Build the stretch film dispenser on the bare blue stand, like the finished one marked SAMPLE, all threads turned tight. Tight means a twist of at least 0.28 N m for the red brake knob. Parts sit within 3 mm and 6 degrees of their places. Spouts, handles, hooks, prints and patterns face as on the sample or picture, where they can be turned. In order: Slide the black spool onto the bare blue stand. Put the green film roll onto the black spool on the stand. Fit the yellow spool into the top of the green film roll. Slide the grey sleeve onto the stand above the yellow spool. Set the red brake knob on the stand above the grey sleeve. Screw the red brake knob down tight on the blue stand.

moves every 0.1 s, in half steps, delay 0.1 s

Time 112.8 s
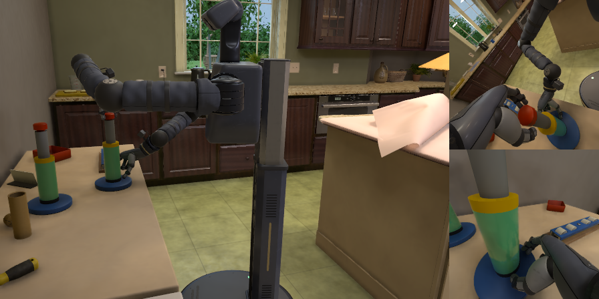C516 R391629604468581450410492544056t522517624i524589626m509586623r490541564l478540558e456579691 L386565595499600501466500406049t516485625i524422625m506422625r490459561l478460555e417535509

L496502499500488498500t499499500r500500502l500500502
L498502500500472498500
L498502500500446500500
L496502499500424500500r500501501l500500502e511472447
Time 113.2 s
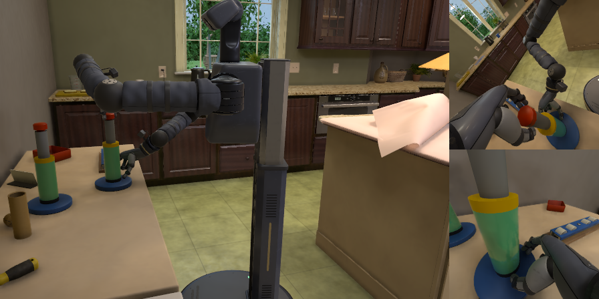C516 R391629604468581450410492544056t522517624i524589626m509586623r490541564l478540558e456579691 L387565595499600501479500402047t515484625i524423625m506422625r490459564l478461558e417535507

L496502499500412498500r500501501
L496502499500410498500r500501501
L496502501500410498500r500500501l501500501
L496502501502410498500r500500501
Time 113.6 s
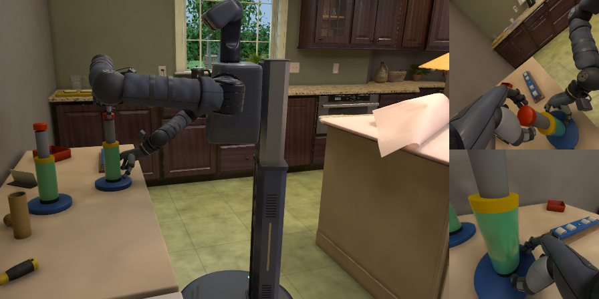C516 R391629604468581450410492544056t522517624i524589626m509586623r490541564l478540558e456579691 L387565594499600499541500409047t515484625i524423625m506422625r490460565l478461559e420528497

L496502501502420498500
L496500501502434500500
L494502501500458500500
hold
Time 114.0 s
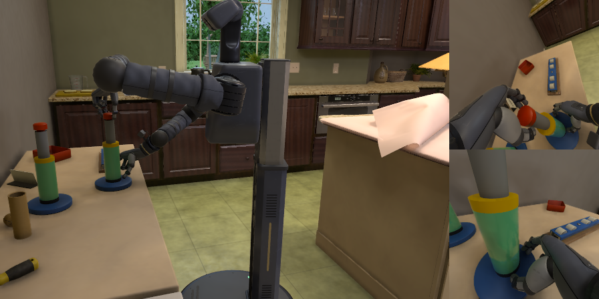C516 R391629604468581450410492544056t522517624i524589626m509586623r490541564l478540558e456579691 L387565595499600501582501442047t515484625i524423625m506422625r490460566l479461560e420520499

hold
hold
Lt500497500i500503500m500503500
L494502499t500489500i500511500m500511500
L494502499500510498500t500488500i500512500m500512500
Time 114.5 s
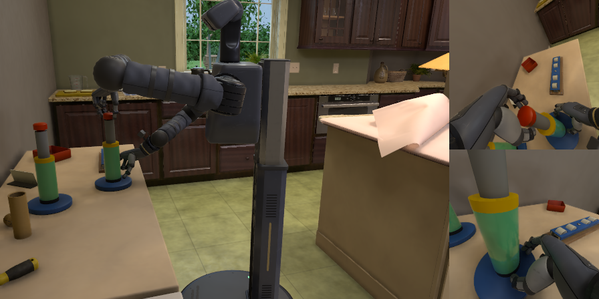C516 R391629604468581450410492544056t522517624i524589626m509586623r490541564l478540558e456579691 L387565595499600500584501445046t515484625i524423625m506423625r490460566l479461560e420519501

L494502499500518498500t500495499i500502499m500502499e502502490
L496504499500522498500t501478494i499508497m500506496r500500498l500500498
L498504500500524500500t502462485i498516494m500514493r500500497
L496502501500524500500t502457481i498522493m499518492l501500497
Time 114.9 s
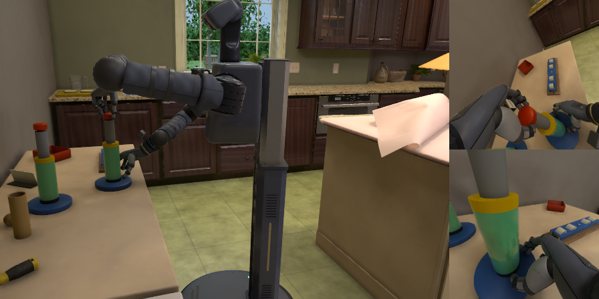C516 R391629604468581450410492544056t522517624i524589626m509586623r490541564l478540558e456579691 L387565594500600500577500437036t517479625i524428625m506428625r490460566l479461559e420520499

L496502501500524498500t501459482r500500497
L495500503500526498500t500458481i497525492m500521492r500500497l501500498
L495500503500526500500l500500498
L495502503500526500500t497458481r500500497l500500498
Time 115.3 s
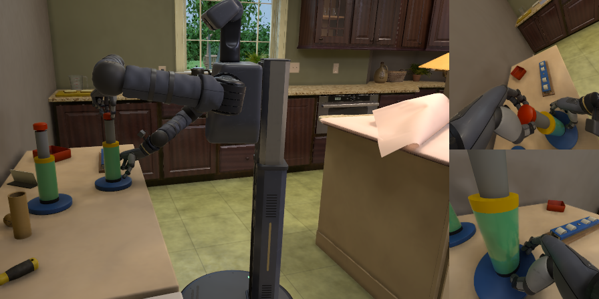C516 R391629603468581450410492544056t522517624i524589626m509586623r490541564l478540558e456579691 L387565594500600500566500425033t521476624i524427625m504430624r490460562l479461556e420522497

L497502504500526500500
L499502504500526500500t493458481m501518493r500499497l500499498
L499502504500526498500
L499502504500528498500t490458481r500499498l500499498
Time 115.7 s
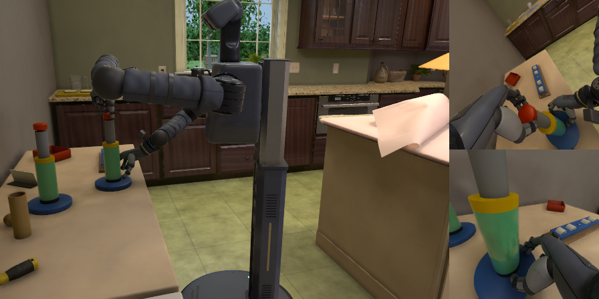C516 R391629604468581450410492544056t522517624i524589626m509586623r490541564l478540558e456579691 L386565594500600500552500415032t525476624i523427625m504431624r490460559l479460554e420525496

L499502504500526500500
L499502504500518500500t489458481r499499498l500499498
Lt487458481
hold
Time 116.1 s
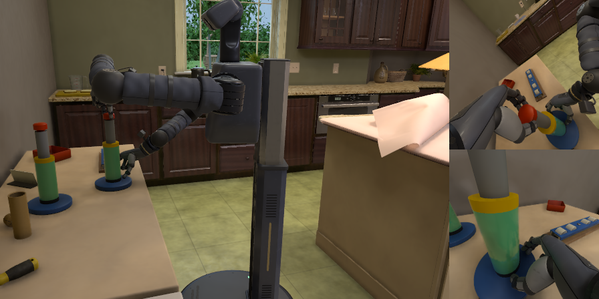C516 R391629604468581450410492544056t522517624i524589626m509586623r490541564l478540558e456579691 L386565594500600500539500408032t524476624i523427625m504431624r490459557l479459552e420528497

Lt486458481r500498499
Lt491465487i499519495m501513495r500499500
Lt495488498i500507499m501505499
Lt500501500i500499500m500499500r500501500
Lt500502500i500498500m500498500r500501500
Lt499503500i500497500m500496500
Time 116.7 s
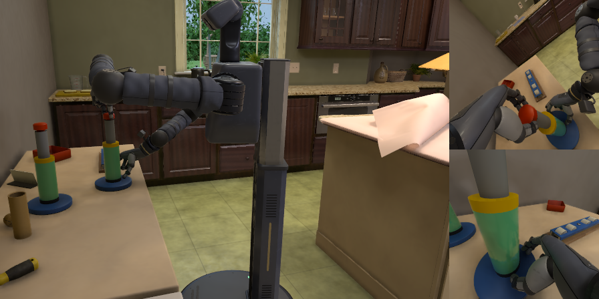C516 R391629604468581450410492544056t522517624i524589626m509586623r490541564l478540558e456579691 L386565594500600500539500408035t526478624i522426625m504431625r490458556l478458551e420528497

Lt498503500i500496500m500495500
Lt494509500i500493500m501490500r500502503l500501504
Lt493506500i501496500m502491500r500501506l500501503
Lt493504500i501500500m502496500r500501505l501502506
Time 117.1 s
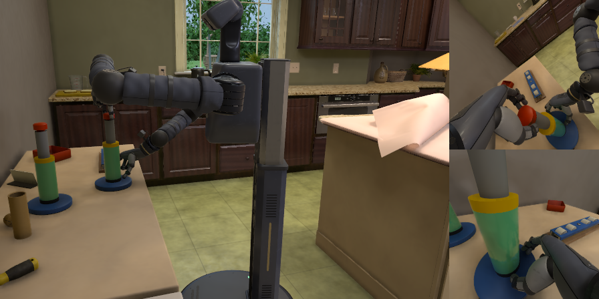C516 R391629604468581450410492544056t522517624i524589626m509586623r490541564l478540558e456579691 L387565594500600500538500407047t522484624i523420625m504423625r490460558l478459553e420528497

Lt495500500m502500501r500500503l500501503
Lr500500502l500500503
Lt498499500r500500502l500500502
Lr500500502
Lr500500502
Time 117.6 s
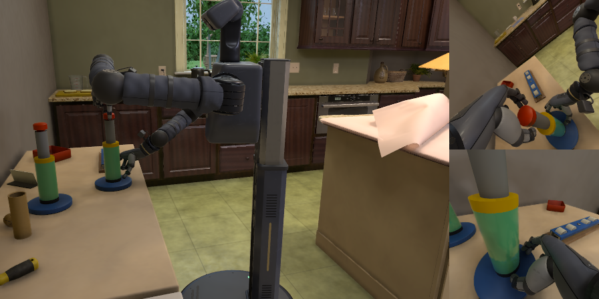C516 R391629604468581450410492544056t522517624i524589626m509586623r490541564l478540558e456579691 L387565594500600500537500407049t515485624i524422625m506421626r490460563l478460558e420528497

Lr500500502l501500501
R506530499m498503502 L496500501r500500502
R510524504t493487501i500501500m498504502r500500501 L496492499500496498500e502486498
R516516513t493485501i500502500m498505502l500500501 L496484499500490500500
R523498530i500503500m498505502r500500502 L496474499500490500500
R528476548t493487500m497504501 L500470502500494500500
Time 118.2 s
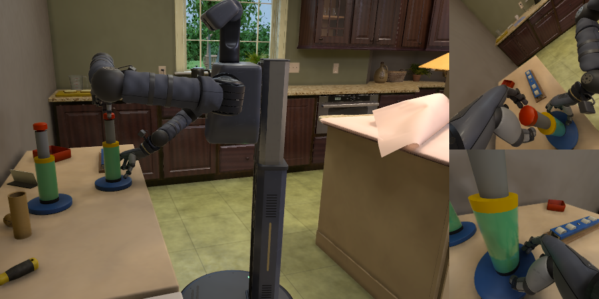C516 R392629604470581450410493543062t522513625i524590626m510589624r490541565l478540559e457579692 L386563594500600500541500409049t515485624i524422625m506421626r490460566l479460559e420525497

R524448561t493491499m496502501 L502470500502496500500
R517430568t498497499m498501500 L503472494506494501500
R504422572t500500499m499500500 L503472480510482502500
R491422574t501502500 L503472472512470502500
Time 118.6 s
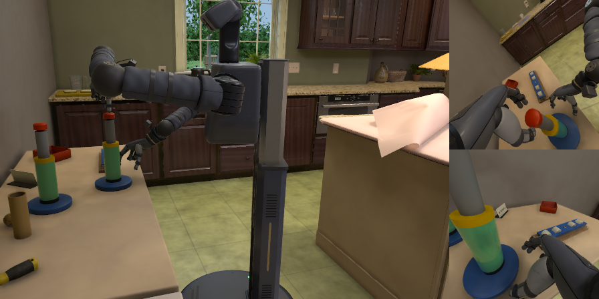C516 R396620616471582450410495543078t514500624i524592626m506593626r490541566l478540559e464568702 L386557594500600502545502411049t515485624i524422625m506421626r490460566l479460559e421523496

R483420576 L504476466514464502500
R478420577 L505482462514464502500
R479422573 L508488457511464504500
R482428568 L508492455511462506500e526486454
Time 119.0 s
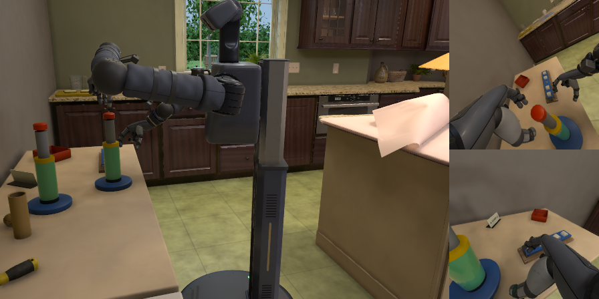C516 R394603632472582450410495543076t515501624i524592626m506593625r490541566l478540559e474551711 L387552588497599511564511424049t515485624i524422625m506421626r490460566l479460559e425520487

R489446553 L508494455511462506500e526488458
R494464535 L508496455511464506500e525492462
R497484518 L508500455511464508500e522500465
L506502456511462508500
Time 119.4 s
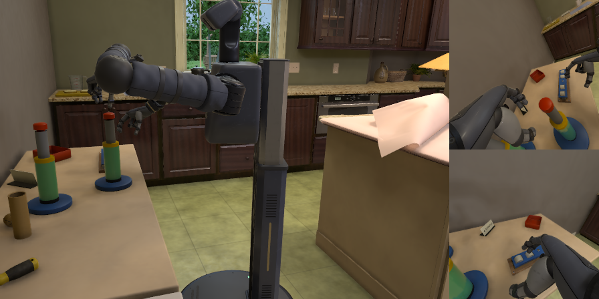C516 R391591644472582450410495543076t515502624i524592626m506593625r490541566l478540559e483541714 L388550578488598517582520446049t515485624i524422625m506421626r490460566l479460559e430518477

L508502457509462508500
L508504455508464510500
L510504457508464512500
L510506457506464511500
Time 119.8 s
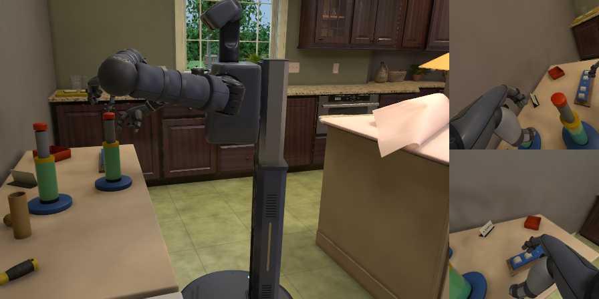C516 R391590645472582450410495543076t515502624i524592626m506593625r490541566l478540559e483540714 L389550569476595520591529471049t515485624i524422625m506421626r490460566l479460559e434519471

L507506459504464511500
L507506461505466509500
L505504470503474507500e500496500
L503504480501484506500e500496502
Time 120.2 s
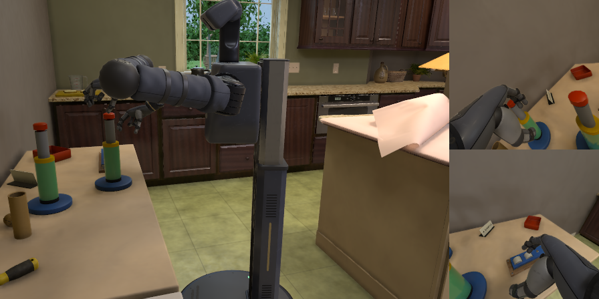C516 R391590645471582450410495543076t515502624i524592626m506593625r490541566l478540559e483540714 L391551560464592516593537497049t515485624i524422625m506421626r490460566l479460559e435520470

L503502492499492504500e498496502
hold
L500500500
hold
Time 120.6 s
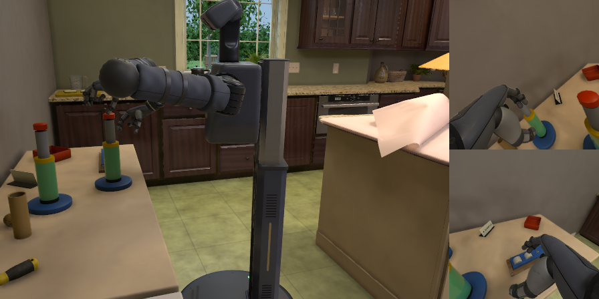C516 R391590644471582450410495543076t515502624i524592626m506593625r490541566l478540559e483540714 L391552557460590514592540505049t515485624i524422625m506421626r490460566l479460559e435519470

hold
hold
L502498500
L504498501
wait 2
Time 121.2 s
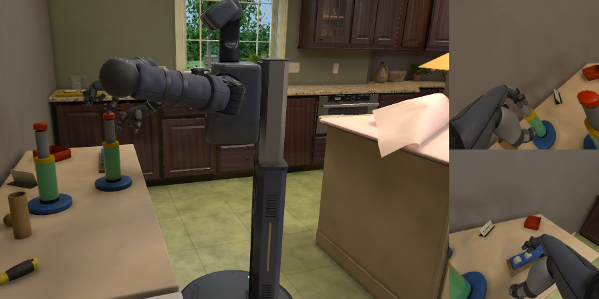C516 R391590644472582450410495543076t515502624i524592626m506593625r490541566l478540559e483540714 L391551557460591514592540504049t515485624i524422625m506421626r490460566l479460559e435519470

hold
hold
hold
hold
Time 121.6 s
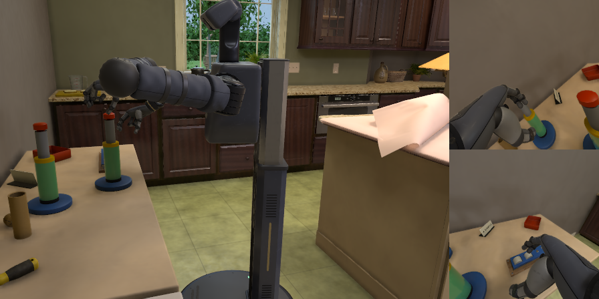C516 R391590644472582450410495543076t515502624i524592626m506593625r490541566l478540559e483540714 L391551557460591514592540504049t515485624i524422625m506421626r490460566l479460559e435519470

hold
hold
hold
hold
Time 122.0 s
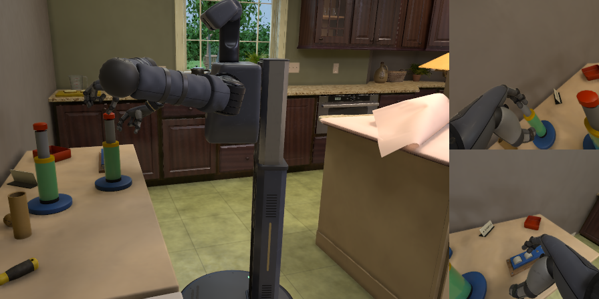C516 R391590644471582450410495543076t515502624i524592626m506593625r490541566l478540559e483540714 L391551557460591514592540504049t515485624i524422625m506421626r490460566l479460559e435519470

done
